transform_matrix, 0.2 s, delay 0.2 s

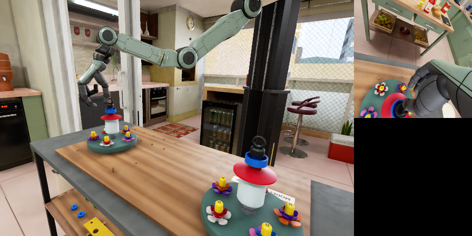R 785 33 209, -29 -3 -96, 95 8 -29, 29, tips 25 34 148, 31 82 150, 9 82 150, -13 48 80. Base. Camera 726 825 345, -33 -91 -26, -94 33 3
matrix: -0.090 0.953 -0.288 0.785 0.996 0.085 -0.029 0.033 -0.003 -0.289 -0.957 0.209; gripper: 0.029; thumb: 0.025 0.034 0.148; index: 0.031 0.082 0.150; middle: 0.009 0.082 0.150; ring: -0.013 0.048 0.080
base: 0.000 0.000 0.000

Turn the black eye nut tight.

matrix: -0.250 0.927 -0.279 0.769 0.968 0.240 -0.072 0.025 0.000 -0.288 -0.958 0.208; gripper: 0.031; thumb: 0.018 0.031 0.148; index: 0.031 0.081 0.150; ring: -0.013 0.048 0.079
base: 0.000 0.000 -0.001
